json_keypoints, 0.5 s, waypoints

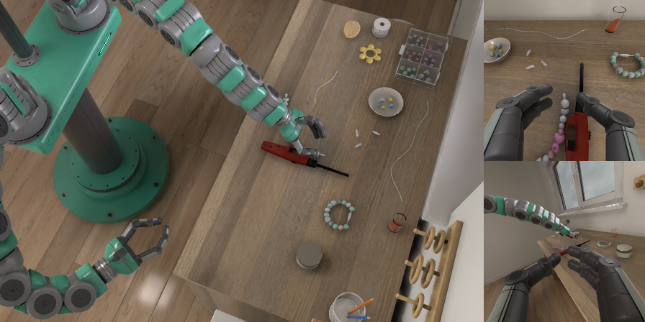R 622 -438 231, 50 86 -7, 84 -50 -20, 10, tips 0 -14 145, 12 12 147, -12 12 147. L 920 -20 84, 67 7 -74, 0 -100 -9, 36, tips 0 27 146, 12 -26 147, -12 -26 147. Camera 982 -730 1420, -17 40 -90, 95 31 -4
{"right": {"points": [561.7, -541.3, 239.7, 609.1, -430.2, 234.3, 633.9, -445.0, 228.3], "thumb": [0.0, -14.3, 145.2], "index": [11.5, 12.4, 146.7], "middle": [-11.5, 12.4, 146.7]}, "left": {"points": [839.5, -28.3, 171.8, 920.4, -47.6, 80.9, 920.3, 7.8, 86.1], "thumb": [0.0, 26.9, 145.7], "index": [11.5, -25.8, 146.8], "middle": [-11.5, -25.8, 146.8]}}

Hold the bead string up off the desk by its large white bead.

{"right": {"points": [561.8, -541.0, 239.6, 609.0, -429.7, 234.3, 634.3, -444.8, 228.2], "thumb": [0.0, -14.6, 145.6], "index": [11.5, 12.7, 146.9], "middle": [-11.5, 12.7, 146.9]}, "left": {"points": [840.6, -25.6, 165.8, 921.5, -41.7, 75.2, 921.3, 7.4, 79.8], "thumb": [0.0, 20.8, 144.2], "index": [11.5, -21.3, 145.8], "middle": [-11.5, -21.3, 145.8]}}
